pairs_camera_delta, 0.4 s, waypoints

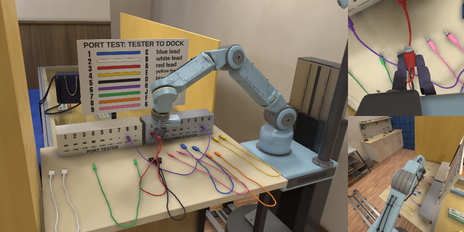R -64 77 1153, -15 83 54, 95 -3 30, 16. Base. Camera 599, 5 -93 -38

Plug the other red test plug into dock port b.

position x=+16 y=-5 z=+76 rotation rx=+0.5 ry=-5.6 rz=-3.5 grip=-16 | base forward=+0 left=+0 turn_left=+0.0
